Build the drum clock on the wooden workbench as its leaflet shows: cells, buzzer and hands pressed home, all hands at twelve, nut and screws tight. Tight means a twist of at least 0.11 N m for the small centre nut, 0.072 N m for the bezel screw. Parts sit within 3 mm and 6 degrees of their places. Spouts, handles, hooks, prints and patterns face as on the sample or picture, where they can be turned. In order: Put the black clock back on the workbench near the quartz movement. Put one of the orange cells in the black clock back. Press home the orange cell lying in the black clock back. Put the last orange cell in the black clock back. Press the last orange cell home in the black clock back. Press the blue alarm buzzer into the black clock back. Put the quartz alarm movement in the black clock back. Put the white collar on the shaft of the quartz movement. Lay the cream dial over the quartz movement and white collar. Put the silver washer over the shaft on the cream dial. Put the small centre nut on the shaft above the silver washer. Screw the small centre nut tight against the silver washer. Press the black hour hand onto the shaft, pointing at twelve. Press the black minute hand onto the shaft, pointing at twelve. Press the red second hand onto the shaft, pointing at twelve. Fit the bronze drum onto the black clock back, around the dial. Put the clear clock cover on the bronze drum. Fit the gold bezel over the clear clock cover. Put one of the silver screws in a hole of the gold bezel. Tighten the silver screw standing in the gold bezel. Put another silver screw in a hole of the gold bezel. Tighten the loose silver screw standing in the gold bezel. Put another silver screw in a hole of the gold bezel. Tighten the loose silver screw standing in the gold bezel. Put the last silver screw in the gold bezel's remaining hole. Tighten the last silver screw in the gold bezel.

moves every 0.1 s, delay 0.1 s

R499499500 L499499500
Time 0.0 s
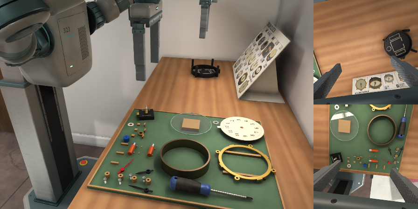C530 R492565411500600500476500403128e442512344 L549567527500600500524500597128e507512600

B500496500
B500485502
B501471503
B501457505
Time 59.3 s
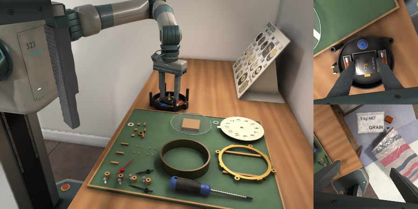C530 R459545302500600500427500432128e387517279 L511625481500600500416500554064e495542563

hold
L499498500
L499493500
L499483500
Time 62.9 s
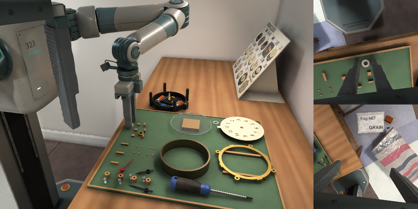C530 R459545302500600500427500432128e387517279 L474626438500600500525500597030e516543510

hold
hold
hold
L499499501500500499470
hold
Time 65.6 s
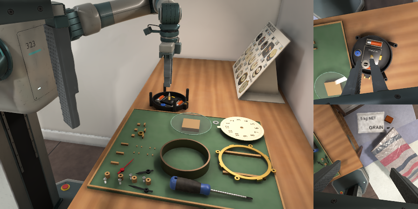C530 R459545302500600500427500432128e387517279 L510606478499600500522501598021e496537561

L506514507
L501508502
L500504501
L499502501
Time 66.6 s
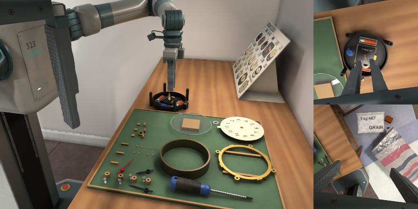C530 R459545302500600500427500432128e387517279 L512611481500600500522500598021e494539564

L495504502
L495504502
L495505501
L496506501
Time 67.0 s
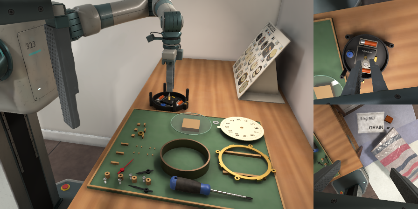C530 R459545302500600500427500432128e387517279 L511613481500600500522500598021e494540564

L497507501
L498507501
L499507501
L499507501
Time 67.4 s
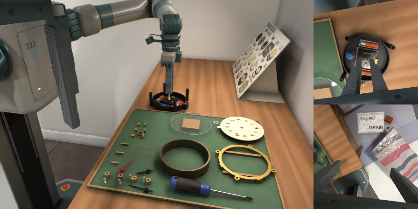C530 R459545302500600500427500432128e387517279 L511615481500600500522500598021e494541564

L500506501
L500506500
L499506500
L499507500
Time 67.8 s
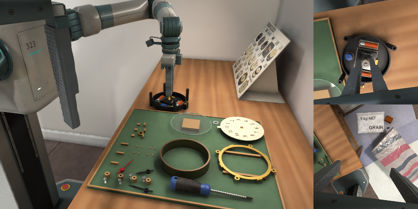C530 R459545302500600500427500432128e387517279 L511618481500600500522500598021e494543564

L499507501
L499507501
L499507501
L499507501
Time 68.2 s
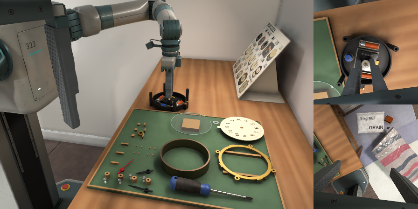C530 R459545302500600500427500432128e387517279 L511620481500600500522500598021e495544564

L499507501
L499507501
L499506501
L500506500
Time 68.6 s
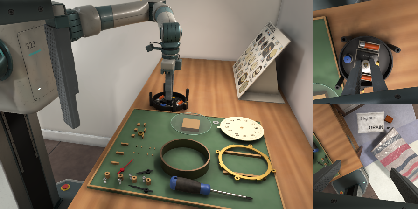C530 R459545302500600500427500432128e387517279 L511623481500600500522500598021e495545564

hold
hold
L499500501
hold
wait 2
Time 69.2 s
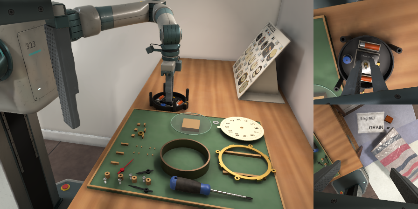C530 R459545302500600500427500432128e387517279 L511624481500600500522500598021e495546564

L499499500499500500510
L499499500499500500506
hold
L499495501500500500500
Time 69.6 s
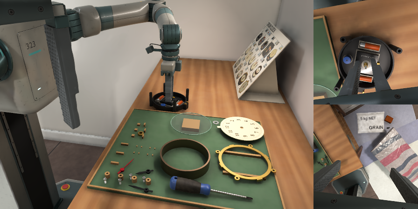C530 R459545302500600500427500432128e387517279 L511624481500600499522501598027e494546564

L500490501
L500478501e500487498
L500468501500498500500e499480498
L500460499500488500500
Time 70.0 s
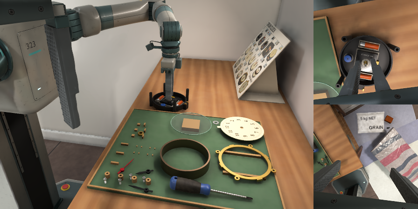C530 R459545302500600500427500432128e387517279 L511620481500600500522500598027e494545564

L502457496500477500500
L508462488500463500500
L515470480500454500500
L521480472500447501500e519484468
